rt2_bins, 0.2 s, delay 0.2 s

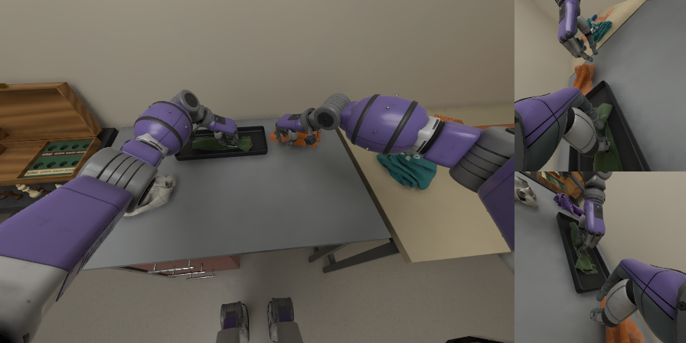R 581 -141 893, 14 0 -99, 70 71 9, 7, tips 15 31 124, 15 62 125, 6 44 75, -10 40 66. L 637 65 848, 17 0 -99, -10 99 -2, 8, tips 15 -31 124, 16 -63 125, 6 -44 75, -10 -40 66. Base. Head -5 55. Camera 142 -6 1342, 57 -5 -82, -9 -100 0

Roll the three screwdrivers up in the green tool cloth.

0 128 128 128 128 128 128 237 128 128 128 128 128 128 128 128 128 128 128 128 128 129 124 130 126 125 234 128 128 128 128 128 128 128 128 128 128 128 128 128 128 128 128 128
